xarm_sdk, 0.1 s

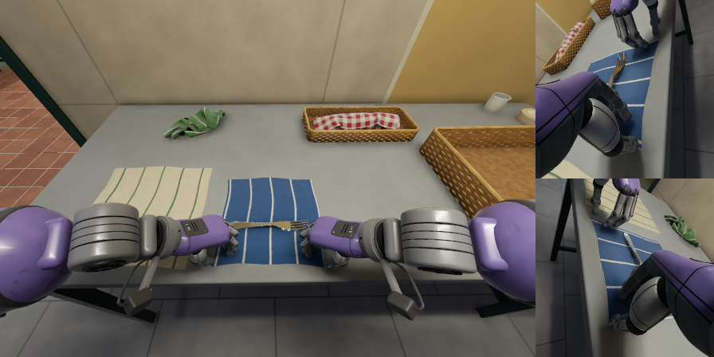R 341 -108 28, 2 3 -100, 58 82 3, 25, tips 15 27 124, 21 67 126, 4 67 125, -12 68 122. L 344 103 28, 2 -2 -100, -57 82 -3, 26, tips 15 -26 124, 21 -67 125, 4 -68 125, -12 -68 121. Base. Head 0 49. Camera 179 0 461, 66 0 -75, 0 -100 0
right.set_servo_cartesian([340.8, -108.0, 27.7, 178.3, -0.1, 144.8])
right.set_gripper_position(226)
right.move_thumb(15.2, 26.5, 124.4)
right.move_index(20.6, 66.7, 125.7)
right.move_middle(4.2, 67.3, 125.1)
right.move_ring(-12.3, 67.9, 121.7)
left.set_servo_cartesian([344.0, 102.6, 28.0, -178.4, 0.2, -145.5])
left.set_gripper_position(232)
left.move_thumb(15.1, -26.1, 124.3)
left.move_index(21.2, -67.0, 125.5)
left.move_middle(4.1, -67.7, 125.4)
left.move_ring(-12.3, -68.2, 121.4)
base.move(0.0, 0.0, 0.0)
head.move(0.0, 48.7)

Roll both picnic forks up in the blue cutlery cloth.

right.set_servo_cartesian([339.4, -108.1, 19.5, 178.2, -0.1, 144.8])
right.move_thumb(15.1, 26.4, 124.4)
right.move_index(20.6, 66.9, 125.7)
right.move_middle(4.2, 67.1, 125.3)
right.move_ring(-12.3, 67.4, 121.7)
left.set_servo_cartesian([343.6, 102.6, 19.5, -178.3, 0.2, -145.5])
left.move_thumb(15.5, -26.4, 124.7)
left.move_index(21.2, -67.2, 125.5)
left.move_middle(4.1, -68.2, 125.4)
left.move_ring(-12.3, -68.5, 121.5)
base.move(0.1, -0.1, 0.0)
head.move(0.1, 48.7)
